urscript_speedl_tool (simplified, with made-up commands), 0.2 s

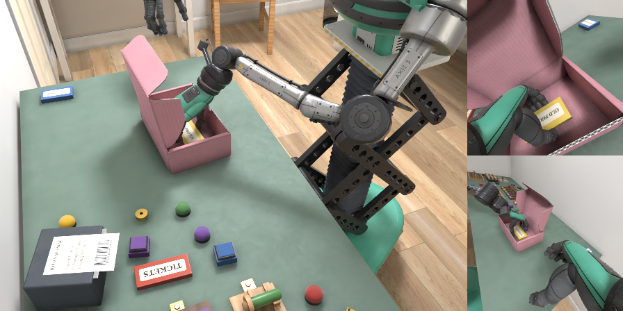R -167 516 1105, 31 93 -20, -53 0 -85, 84, tips 15 -3 124, 21 96 126, 4 96 125, -13 97 122, -28 97 106. L -122 664 823, -5 99 11, 90 -1 44, 51, tips 16 -13 124, 21 -79 126, 4 -79 124, -13 -79 121, -27 -76 109. Base. Camera 1482, 0 68 74, 100 0 0

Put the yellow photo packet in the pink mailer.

right: speedl(in_tool([0.000, 0.000, 0.000, 0.00, 0.00, 0.00]), a=5)
right: rq_move(33)
right: set_thumb([0.000, 0.000, 0.000])
right: set_index([0.000, 0.000, 0.000])
right: set_middle([0.000, 0.000, 0.000])
right: set_ring([0.000, 0.000, 0.000])
right: set_little([0.000, 0.000, 0.000])
left: speedl(in_tool([0.017, 0.009, -0.140, 0.00, 0.00, 0.00]), a=5)
left: rq_move(81)
left: set_thumb([0.000, 0.036, 0.000])
left: set_index([0.000, -0.035, -0.001])
left: set_middle([0.000, -0.039, 0.001])
left: set_ring([0.000, -0.038, 0.000])
left: set_little([0.000, -0.044, 0.000])
set_base([0.000, 0.000, 0.00])
